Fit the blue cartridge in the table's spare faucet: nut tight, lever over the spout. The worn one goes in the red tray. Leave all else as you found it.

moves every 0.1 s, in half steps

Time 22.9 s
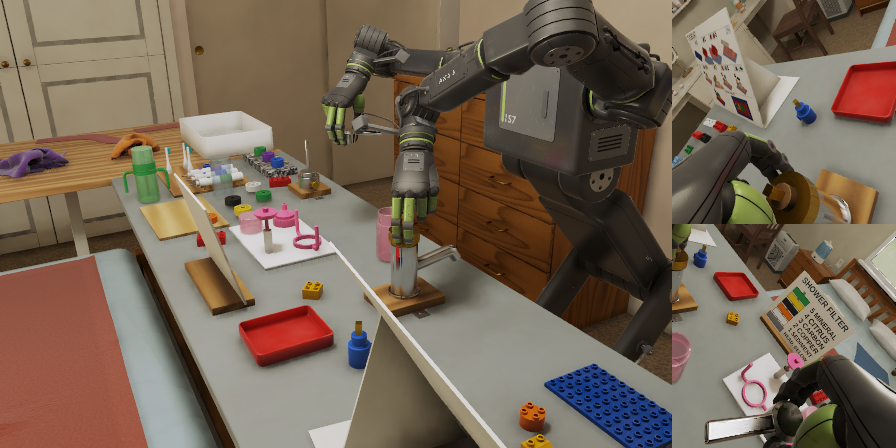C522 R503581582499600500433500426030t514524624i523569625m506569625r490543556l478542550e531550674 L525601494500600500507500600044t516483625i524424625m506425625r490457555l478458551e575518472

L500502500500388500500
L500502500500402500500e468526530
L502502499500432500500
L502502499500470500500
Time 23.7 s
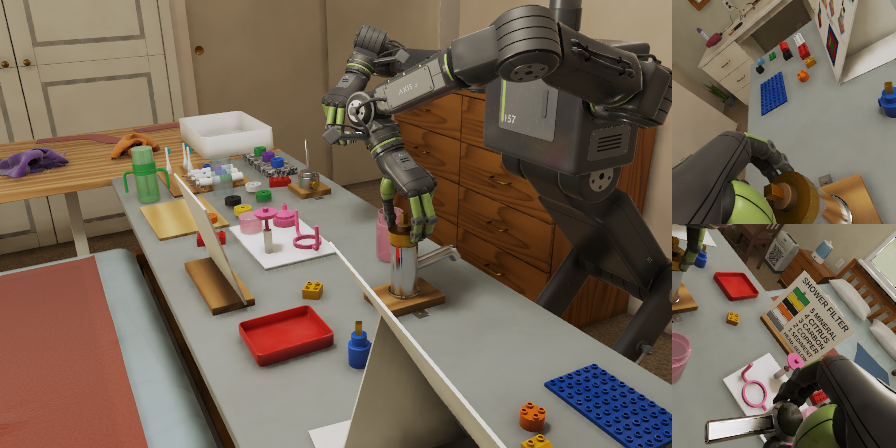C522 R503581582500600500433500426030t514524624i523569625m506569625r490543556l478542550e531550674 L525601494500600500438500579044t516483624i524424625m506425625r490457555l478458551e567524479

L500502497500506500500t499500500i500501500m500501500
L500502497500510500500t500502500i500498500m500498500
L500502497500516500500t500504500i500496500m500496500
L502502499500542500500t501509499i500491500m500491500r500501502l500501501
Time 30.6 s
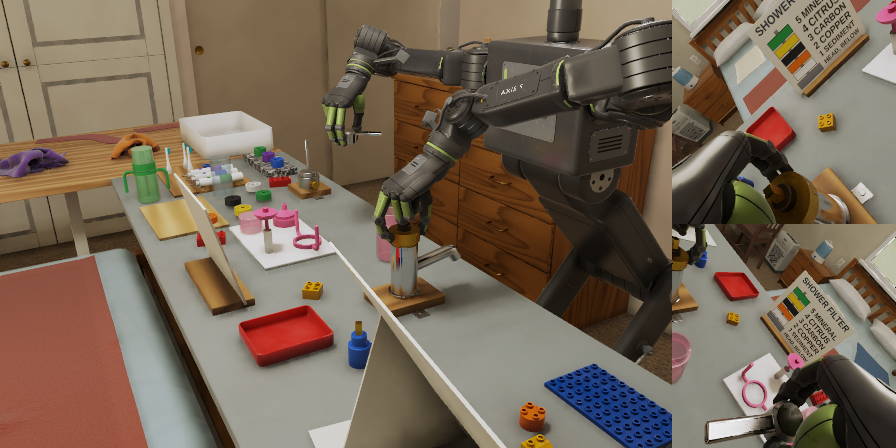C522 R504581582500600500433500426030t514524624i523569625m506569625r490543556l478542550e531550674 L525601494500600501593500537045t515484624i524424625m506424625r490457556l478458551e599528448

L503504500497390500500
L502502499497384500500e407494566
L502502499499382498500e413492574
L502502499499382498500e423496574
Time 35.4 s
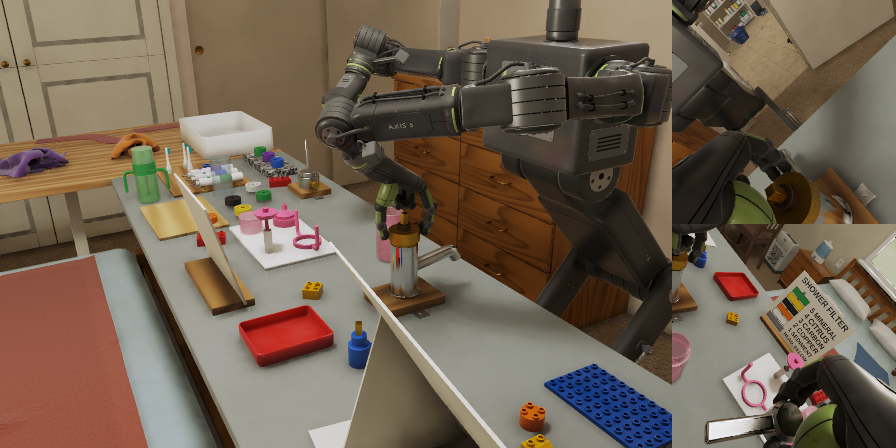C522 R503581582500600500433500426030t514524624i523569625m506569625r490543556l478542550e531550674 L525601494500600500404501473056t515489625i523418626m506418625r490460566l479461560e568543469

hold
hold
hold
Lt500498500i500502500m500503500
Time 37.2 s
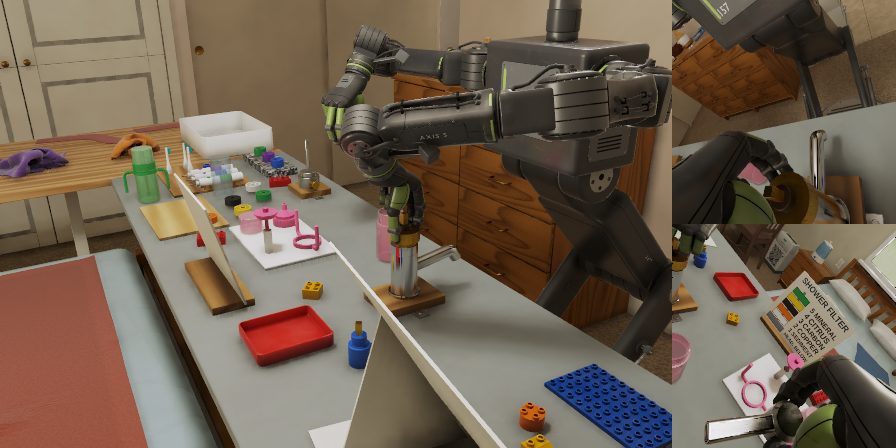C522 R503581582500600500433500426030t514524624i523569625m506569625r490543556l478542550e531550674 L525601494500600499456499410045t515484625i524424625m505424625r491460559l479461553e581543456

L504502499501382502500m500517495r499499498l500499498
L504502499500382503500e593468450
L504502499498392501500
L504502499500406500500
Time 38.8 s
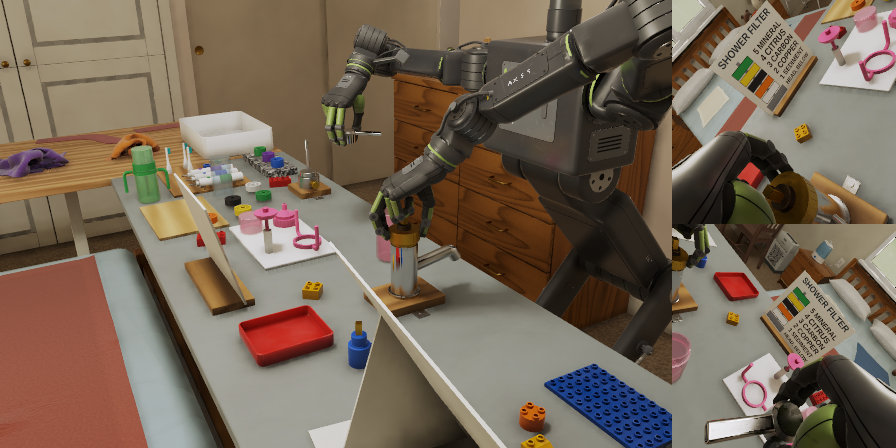C522 R503581582500600500433500426030t514524624i523569625m506569625r490543556l478542550e531550674 L525601494499600500600501497045t515484624i524424625m506423625r490458556l478459551e602515452

L503502498499442498500e477534493
L504502499499418498500
Rt502526492i498485495m501486494 L504502499500400500500
L502502499498390501500e417488563
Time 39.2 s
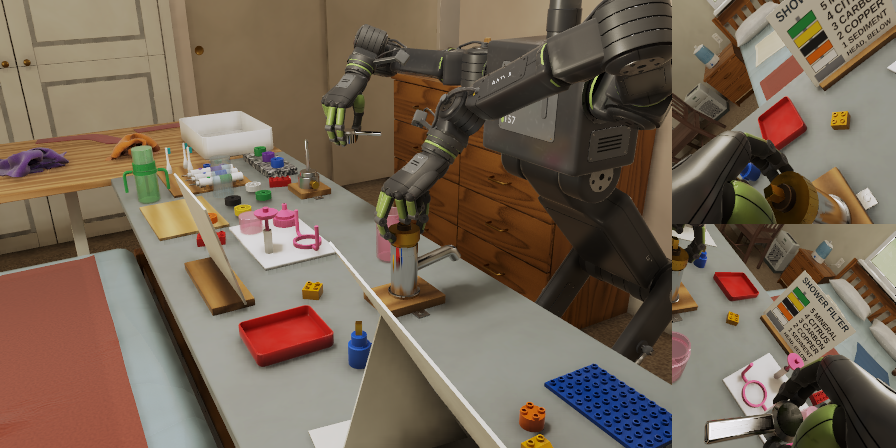C522 R503581582500600500433500426030t514524624i523569625m506569625r490543556l478542550e531550674 L525601494500600501585500552045t516484624i524423625m506423625r490458556l478459551e593519455

L502502499499384498500
L503502498500382500500e422500572
L503502498500382500500
L503502498500382500500
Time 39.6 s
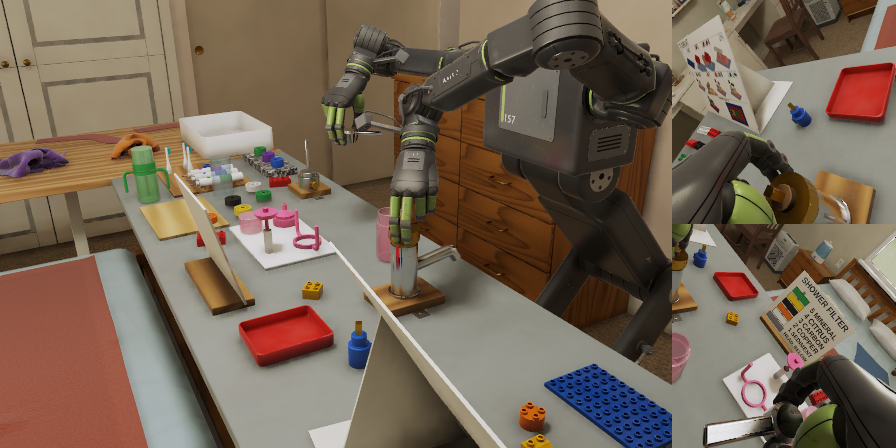C522 R503581582500600500433500426030t514523624i523568625m507568625r490543556l478542550e531550674 L525601494500600500513500599045t516484625i524424625m506424625r490458556l478459551e576520470

L504502499500386500500e453526544
L504502499499400498500e465516540
L504502499500424500500
L504502499500460500500
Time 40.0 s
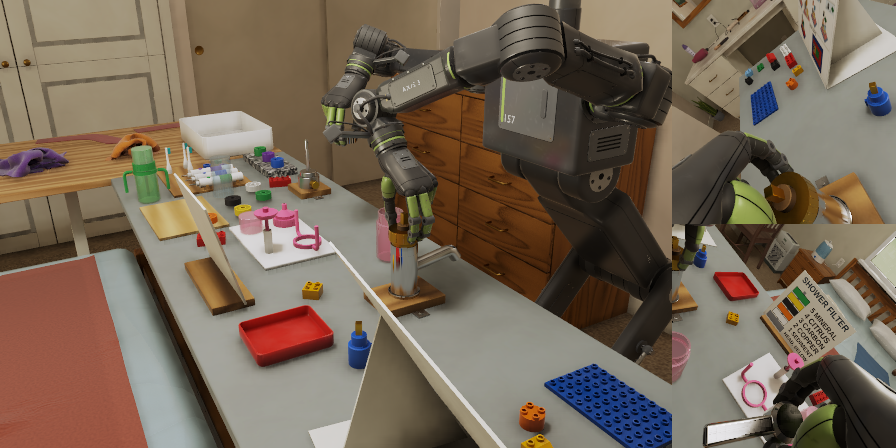C522 R503581582500600500433500426030t514523624i523568625m507568625r490543556l478542550e531550674 L525601494500600500443500582045t516484625i524424625m506424625r490458556l478459551e568524478

L504502499500488500500
hold
Rt503527492i499486496m499487496
Lt501476495i498512498m500512497
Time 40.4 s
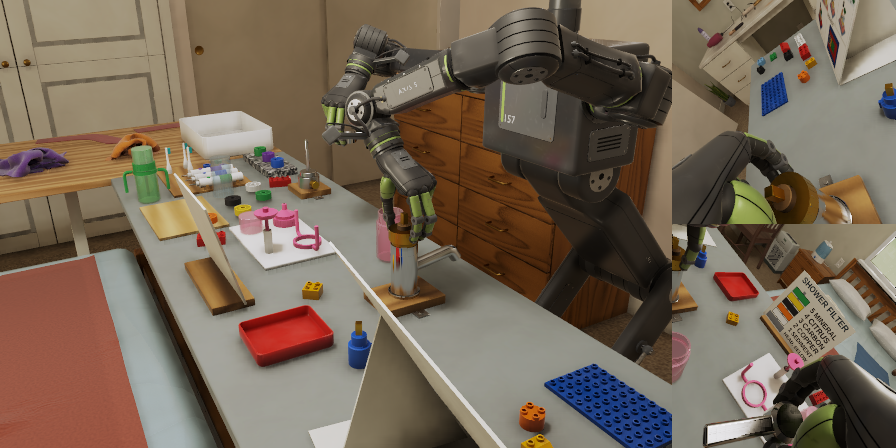C522 R503581582500600500433500426030t514523624i523568625m507568625r490543556l478542550e531550674 L525601494500600500438500578045t516484625i524424625m506424625r490458556l478459551e568525478

L503502498500504500500t500494500i500503500m500503500
L503502498500506500500t500502500i500498500m500499500
L504502499500510500500t500503500i500496500m500496500
L502502499500522500500t500506500i500493500m500493500r500500501l500500501
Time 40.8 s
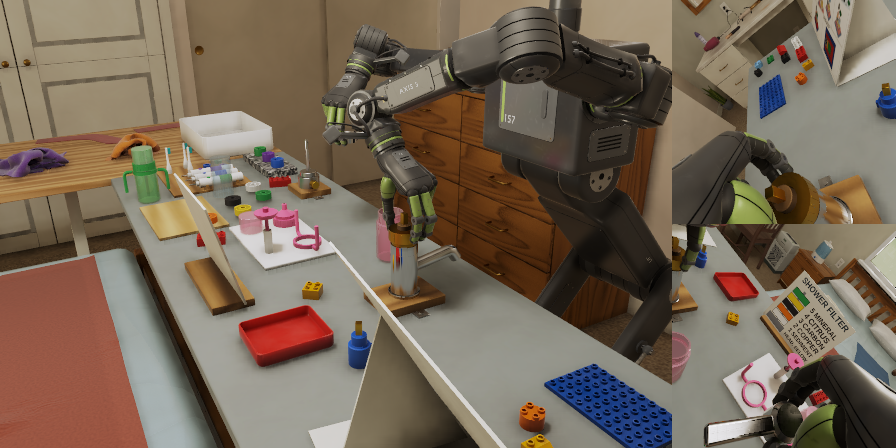C522 R503581582500600500433500426030t514523624i523568625m507568625r490543556l478542550e531550674 L525601494500600500441500581050t517487625i524422625m506422626r490458556l478459551e568525478

L502502499501548502500t499505500i500494500r500500503l500501503e513478494
L502502499501576502500t499502500i500498500m500497500r500501504
L503500498500598500500t499499500r500502507l501502506
L502500499500610500500r500501505l500500504e546472458
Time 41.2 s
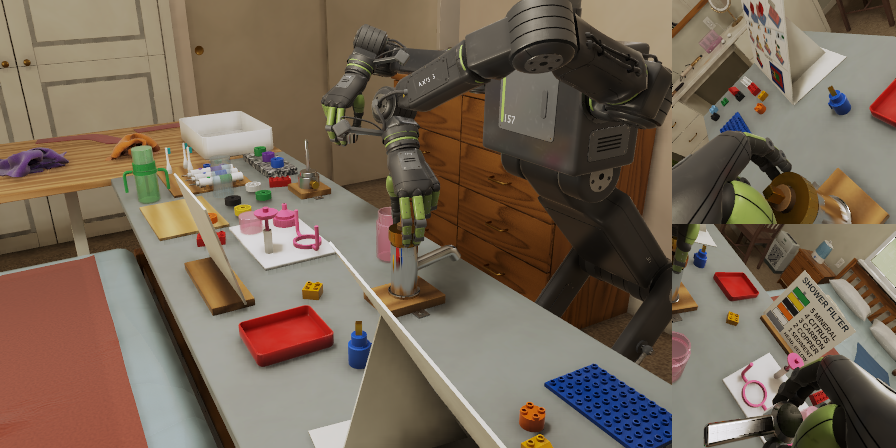C522 R503581582500600500433500426030t514523624i523568625m507568625r490543556l478542550e531550674 L525601494500600500490500600059t516491625i524417625m506417626r490459560l478460554e573520474

L502500499500614500500t500498500l500500502
L503502500500616500500r500500502l500500502e568486438
Rt504527492m500486495 L503502500500616500500r500500502
L504502499502614499500e585508427
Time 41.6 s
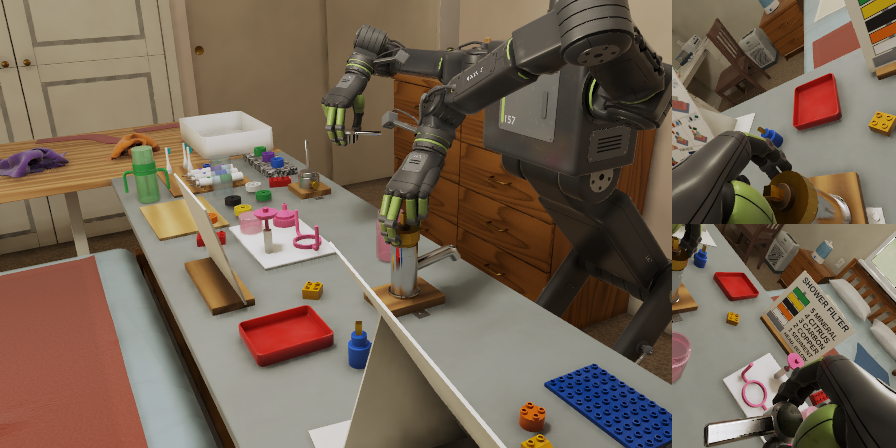C522 R503581582500600500433500426030t514523624i523568625m507568625r490543556l478542550e531550674 L525601494500600500571500571057t515489625i524418625m506417626r490460565l478461558e587517461

L503500498503610500500l501500501e586510437
L502502499501602502500r500500501l501500501
L500502497501582502500
L500502497500562500500e531490491
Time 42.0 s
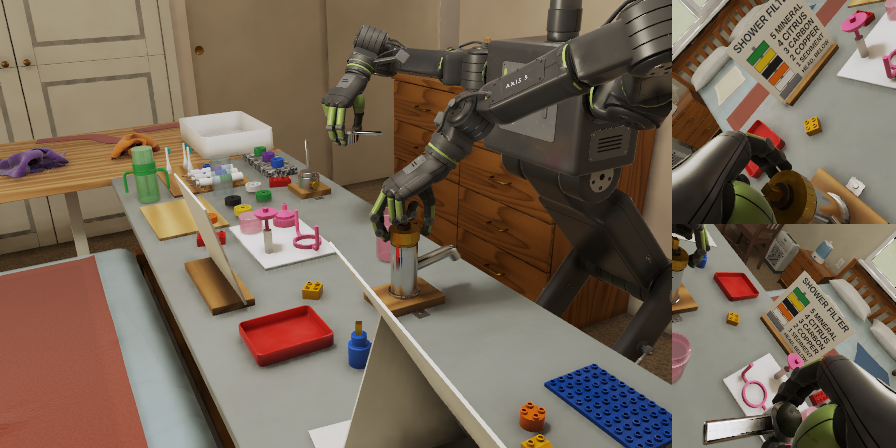C522 R504581582500600500433500426030t516523624i524568625m507568625r490543556l478542550e531550674 L525601494500600500600500503057t515489625i524418625m506417626r490459566l479461559e602520450

L502500499502554499500
L502500499502552499500
L502500499501550502500e512524483
L500502500501552502500e512560467
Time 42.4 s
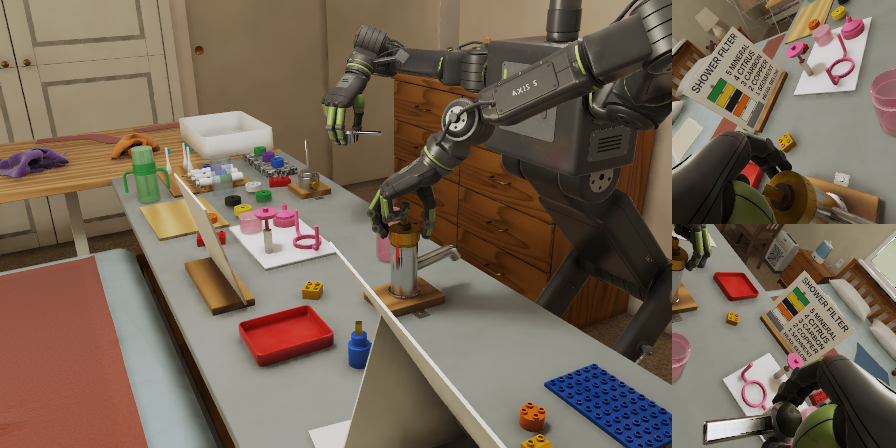C522 R503581582500600500433499426030t516523624i524568625m507568625r490543556l478542550e531550674 L525600494500600500594500465057t515489625i524418625m506417626r490459566l479461559e605520449

L502502499500554500500e508582465
L503502500500554500500e508582471
L503502500501558502500e494584482
L501502502501572502500e478590492
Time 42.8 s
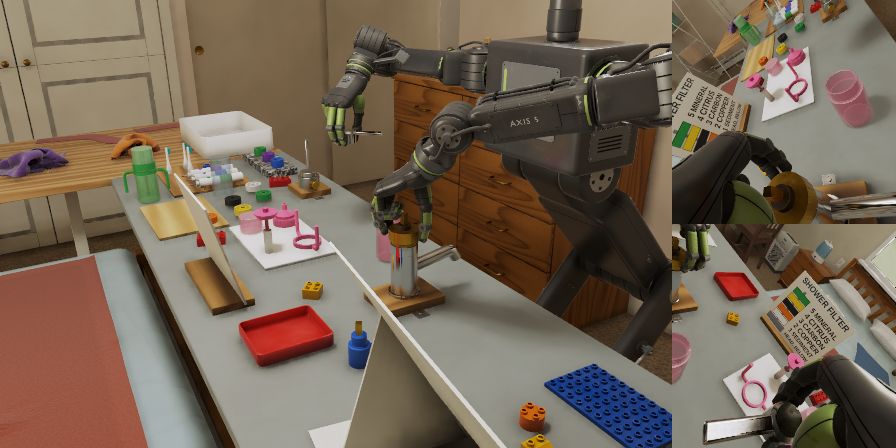C522 R503581582500600500433500426030t516523624i524568625m507568625r490543556l478542550e531550674 L525601494500600500572500430057t515489625i524418625m506417626r490459566l479461559e606538443

L503502500500586500500e457586506
L503500500500600500500
L501500502501610502500
L501500502501616502500e408512552
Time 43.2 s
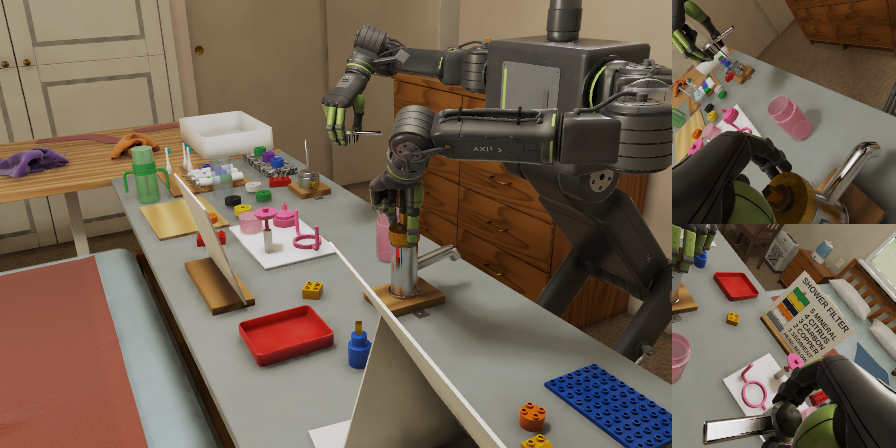C522 R503581582499600500433500426030t516523624i524568625m507568625r490543556l478542550e531550674 L525601494500600500507500400057t515489625i524418625m506417626r490459566l479461559e593552447

L501502502498618501500e406492564
L500500500498618501500
L500500500498618501500e419486574
L502500499497608500500e436470568
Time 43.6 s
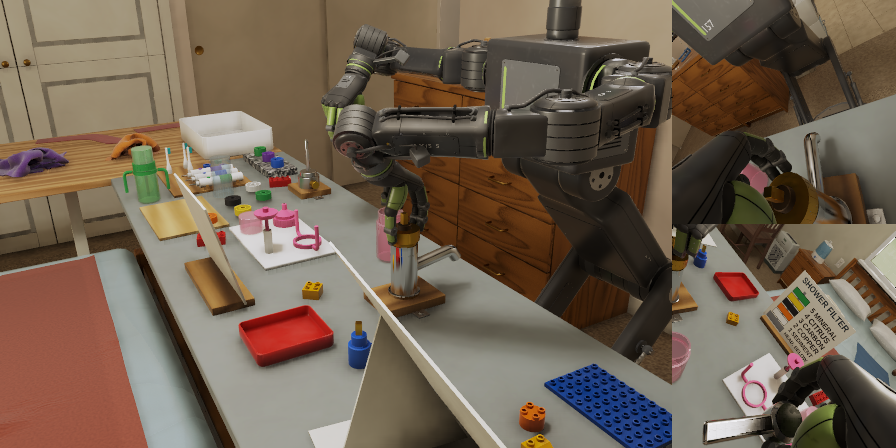C522 R503581582500600500433500426030t516523624i524568625m507568625r490543556l478542550e532550674 L525601494500600502427501431057t515489625i524418625m506417626r490459566l479461559e575551461

L502498499496592501500e453454557
L502498499498564501500e474458538
L503500498498528501500
hold
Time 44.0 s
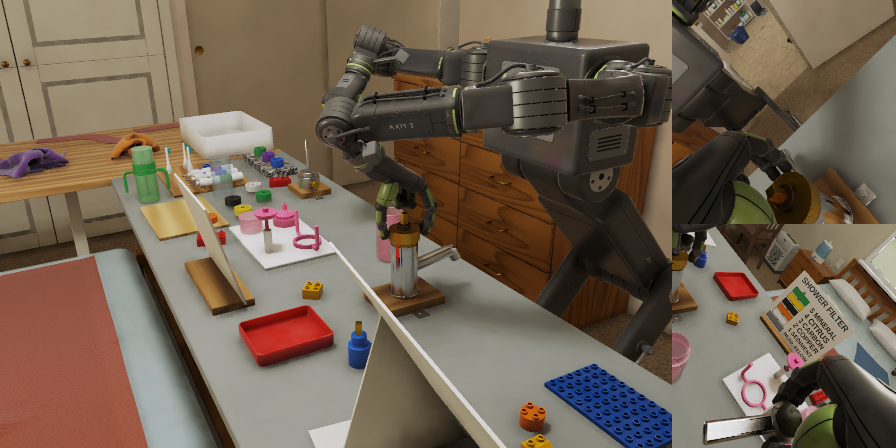C522 R503581582500600500433499426030t516523624i524568625m507568625r490543556l478542550e531550674 L525601495500600501404500473057t515489625i524418625m506417626r490459566l479461559e569544469

hold
Li500501500m500502500
Lt500496500i500505500m500505500
L502502499m500506500
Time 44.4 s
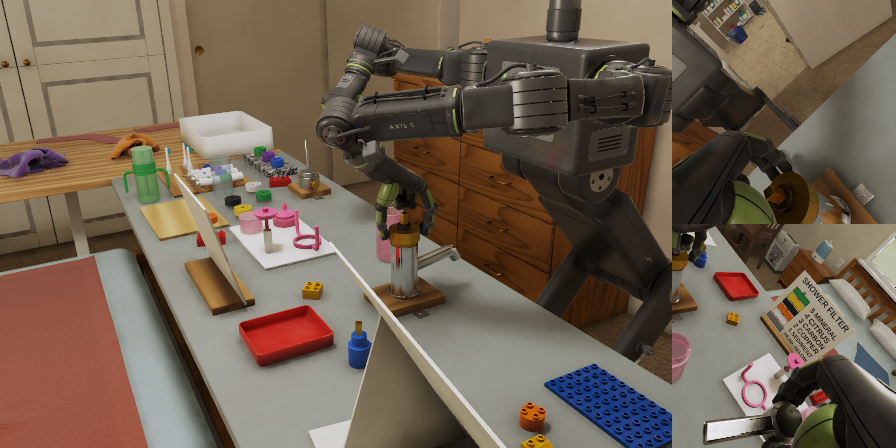C522 R503581582500600500433500426030t516523624i524568625m507568625r490543556l478542550e531550674 L525601494500600500404500472055t515489625i524419625m506419626r490459566l479461559e569544469

Lt500496500i500505500m501506500e498490504
Lt499496500i500501500m501506500
Lt500493499i500503500m500504499
Lt501480497i499510499m500510497r500500497l500500498
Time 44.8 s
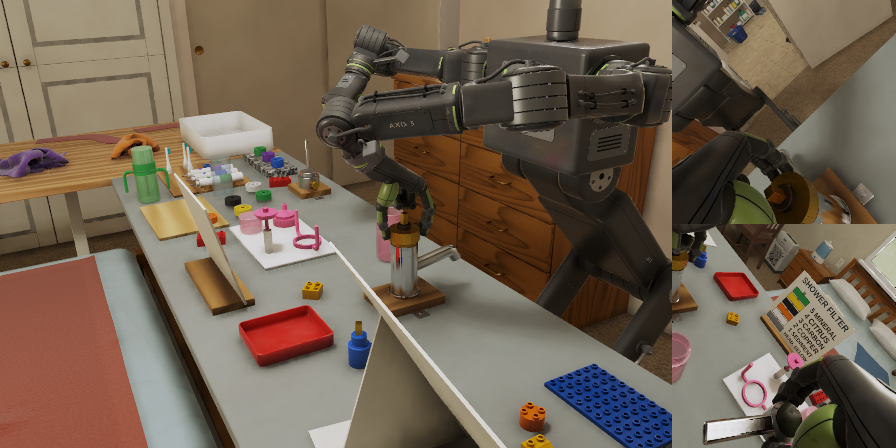C522 R503581582500600500433500426030t516523624i524568625m507568625r490543556l478542550e531550674 L525601494499600500404499472048t515485625i524422625m506422626r490459566l479461559e569543469

Lt502468492i498516497m499516495
Lt503467491i498517497m500517495r500500497l501500497
L502500499500478500500t503465490i498519496m500519494r500500497e502496496
L503500500500446500500t503466490i499520496m500519494r500500497l501499498
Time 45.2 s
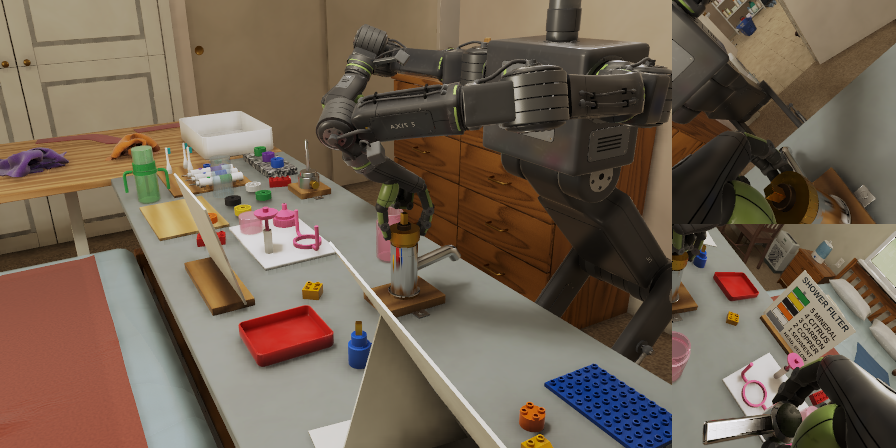C522 R503581582500600500433500426030t516523624i524568625m507568625r490543556l478542550e531550674 L525601494500600500408500461045t515483624i524423625m506423626r490460562l479461556e569542469

L504500499500416500500r500500497l500500498
L504500499500394500500r500500497l500500498
L503500498500384500500e577496429
L504500499500382500500t505465490i497518496r500499497l500499498
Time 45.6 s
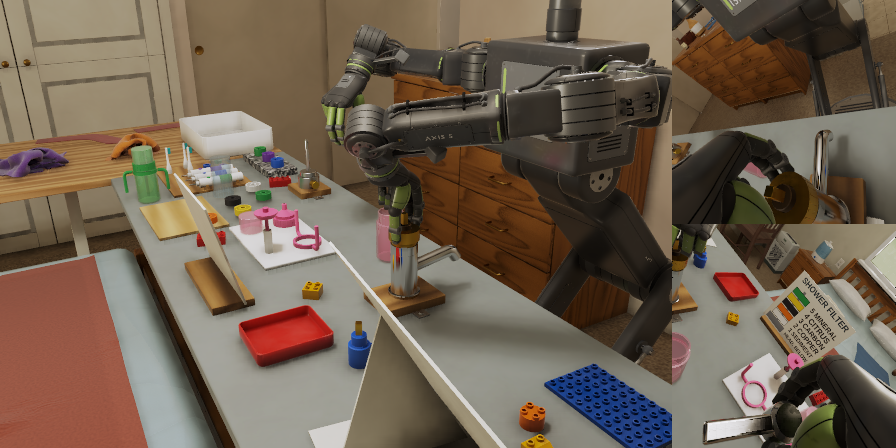C522 R503581582500600500433500426030t516523624i524568625m507568625r490543556l478542550e531550674 L525601494500600499464500407045t514484624i525423625m506424626r490460559l479460554e580543456

L504500499498382501500e593480437
L504500499500382503500
L504500499500390503500r499499498l500499498e581462464
L504500499501404502500
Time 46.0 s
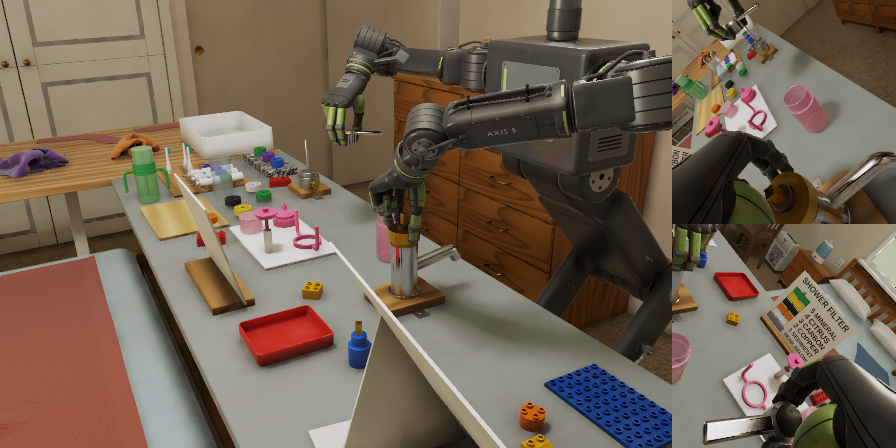C522 R504581582500600500433500426030t516523624i524568625m507568625r490543556l478542550e532550674 L525600494500600500546500411045t514484624i524423625m506424625r490458557l479459552e599538445

L504500499500414500500e545442495
L504498499500428500500
L504498499498444501500
L504500499498452501500
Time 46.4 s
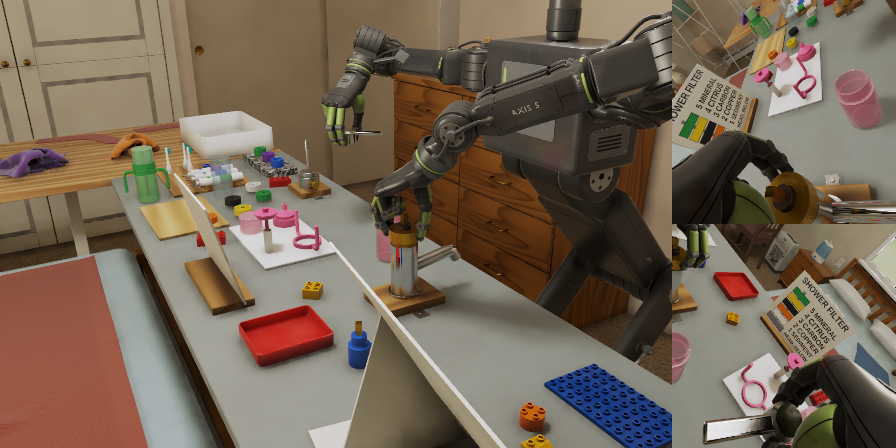C522 R503581582500600500433500426030t516523624i524568625m507568625r490543556l478542550e531550674 L525600494500600501583501444045t514484624i524423625m506424626r490458556l478459551e605526446

L506500498497454500500t506465490i498519496r500499500
L504498499497454500500e494448528
L506500501497452500500e496484511
L506500501497448500500e498512494
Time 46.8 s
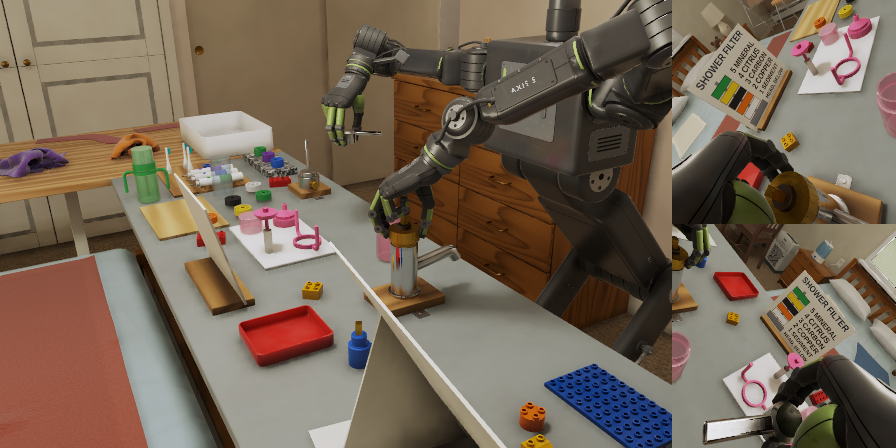C522 R503581582500600500433500426030t516523624i524568625m507568625r490543556l478542550e531550674 L525600494500600501597500477045t515483625i524423625m506423626r490458556l478459551e605517450

L506500501498446501500e493530488
L504498499498444501500
L504498499497434500500
L504498502497414500500
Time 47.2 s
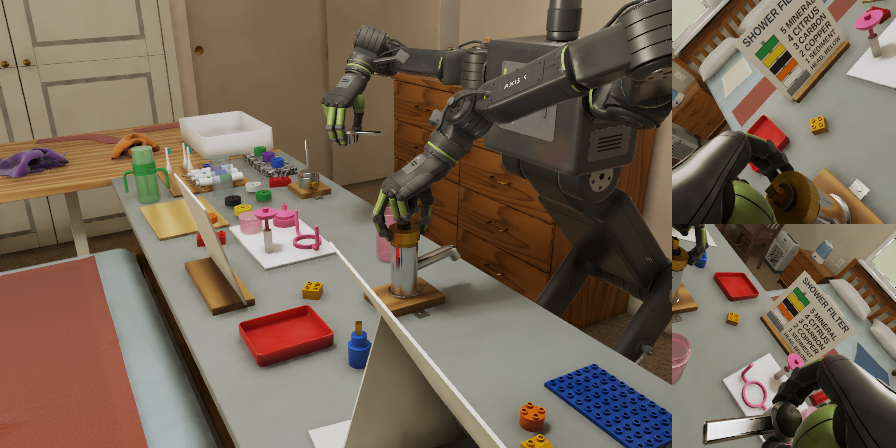C522 R503581582500600500433500426030t516523624i524568625m507568625r490543556l478542550e531550674 L525600494500600501597500525045t517483625i525423625m506424625r490457556l478459551e601521450

L503498500497398500500
L503496500497388500500e415482567
L503496500497384500500
L501496502497382500500e420496573
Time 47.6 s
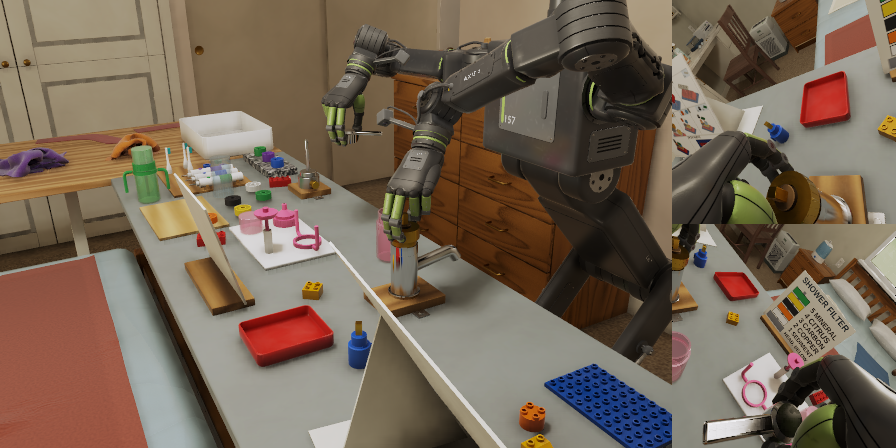C522 R504581582500600500433500426030t516523624i524568625m507568625r490543556l478542550e531550674 L525600494500600501546499589045t517484625i525423625m506424625r490457556l478459551e584519462

L503498500497382500500
L502498499497382500500
L502500499499386498500e452524548
L503500500499400498500
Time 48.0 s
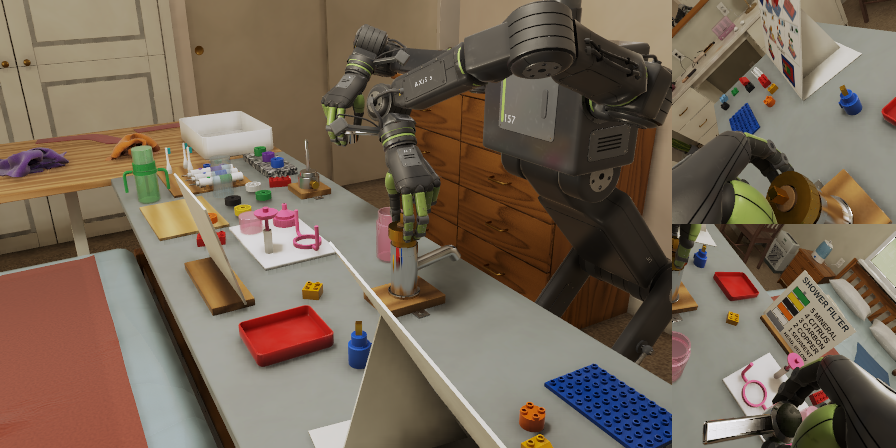C522 R503581582500600500433500426030t516523624i524568625m507568625r490543556l478542550e531550674 L525599494500600500462500592045t517484625i524423625m506424625r490457556l478459551e571523474

L503500500499422498500
L502500499500458500500
Lt502465490
hold
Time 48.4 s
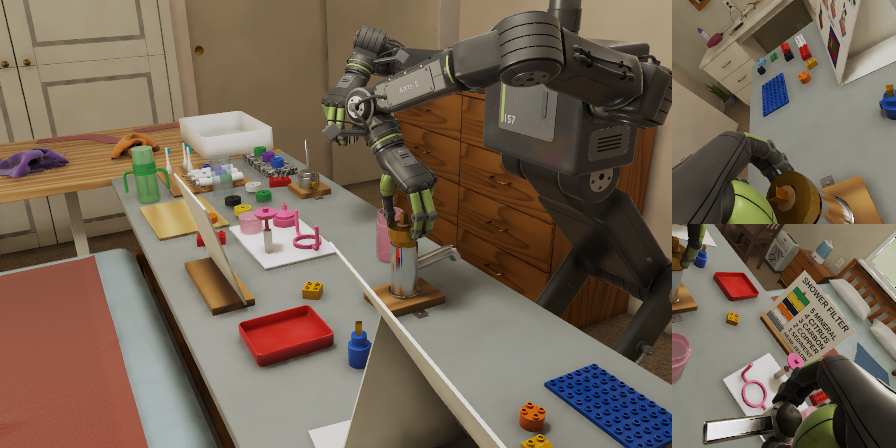C522 R503581582500600500433500426030t516523624i524568625m507568625r490543556l478542550e531550674 L525599494500600500438500579045t517484625i524423625m506424625r490457556l478459551e568526477

hold
L502490499
L503474498
L503450498
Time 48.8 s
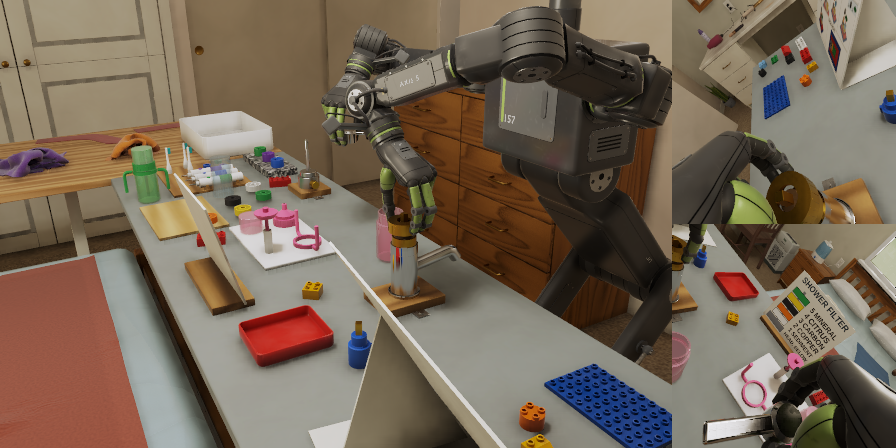C522 R503581582500600500433500426030t516523624i524568625m507568625r490543556l478542550e531550674 L525595494500600500438500579045t517484625i524423625m506424625r490457556l478459551e569525477

L506434495500506500500e520448509
Ri498487496 L520446467500532500500e543436489
L534470437500562500500t501465490m500517495e568450451
L544494414500578500500e589474419
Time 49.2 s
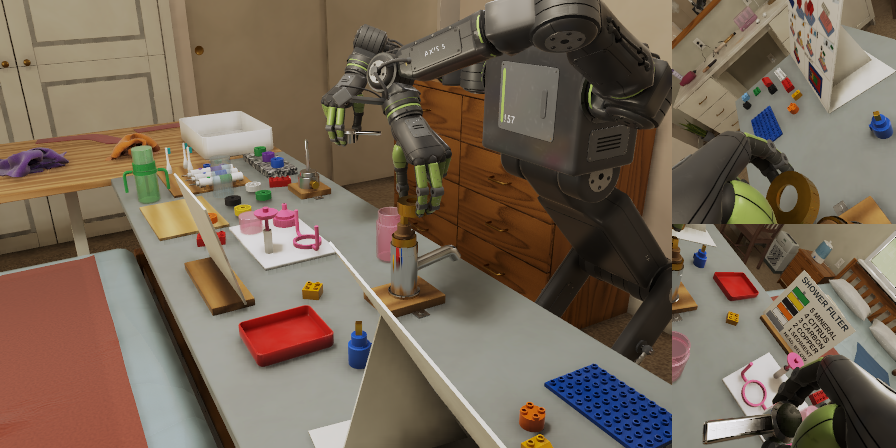C522 R503581582500600500433500426030t516523624i524568625m507568625r490543556l478542550e531550674 L530585485500600500466500594045t517484625i524423625m506424625r490457556l478459551e578514472

L546510407500586500500e606500401
L546518407500588500500e620518400
L546526413500588500500e634536405
L542548424500588500500e636576408
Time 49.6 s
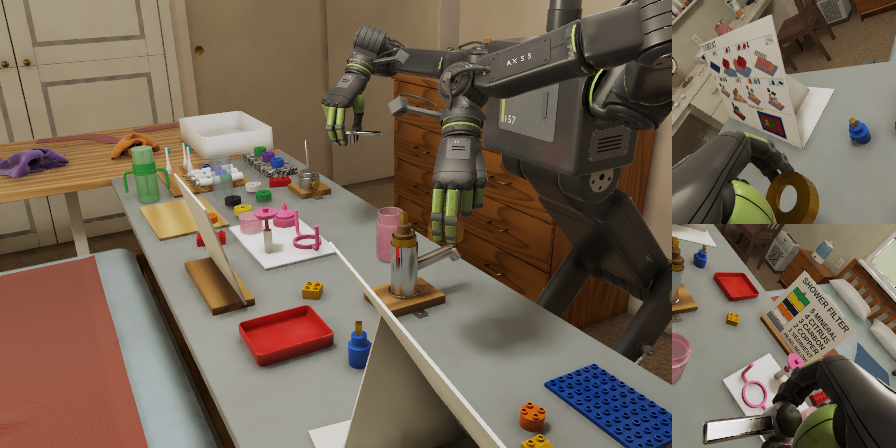C522 R503581582500600500433500426030t516523624i524568625m507568625r490543556l478542550e531550674 L539590465500600501532500595045t516484625i525423625m506424626r490457556l478459551e604517450

L536574436500582500500e629606421
L524598456500564500500e590604449
L511612479498546501500e549592472
L503612495498534501500e517570486
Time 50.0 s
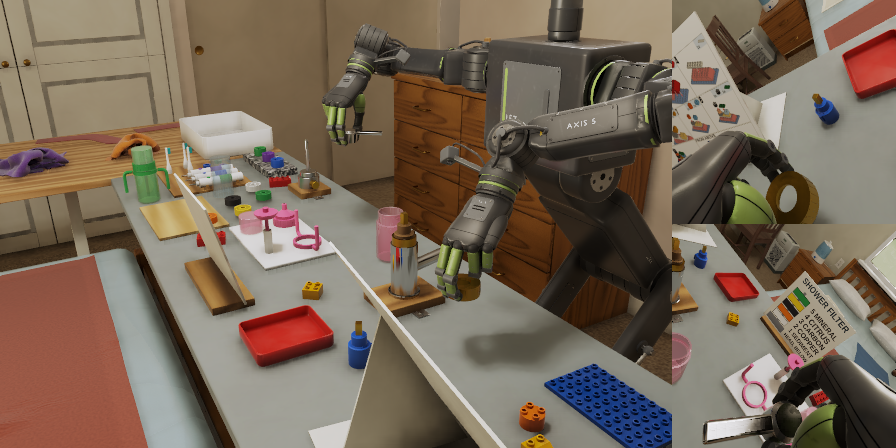C522 R504581581500600500433500426030t516523624i524568625m507568625r490543556l478542550e531550674 L544612457500600500570500571045t516484625i525423625m506424626r490457556l478459551e624539438

L502602499500524500500e501550494
L501586502500516500500e499550496
L501572502500512500500
L502552499
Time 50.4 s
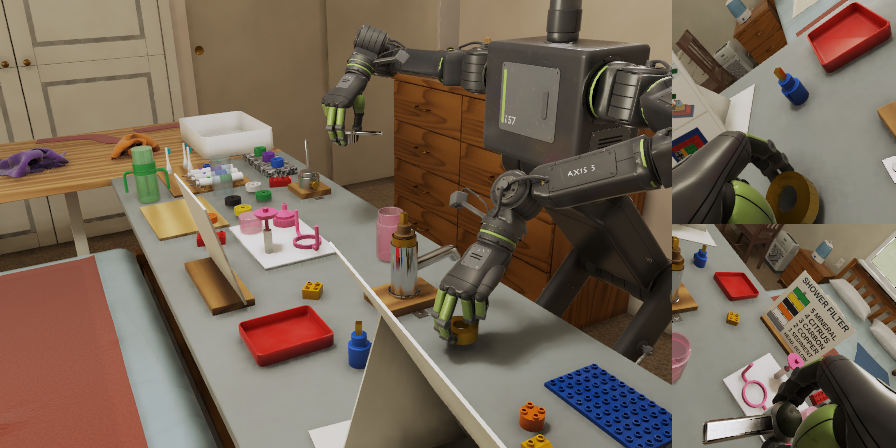C522 R504581582499600500433500426030t516523624i524568625m507568625r490543556l478542550e531550674 L544629457500600500579500562045t516484625i525423625m506424626r490457556l478459551e624549437

L502534499501502502500
L501518502
L501508502
hold
hold
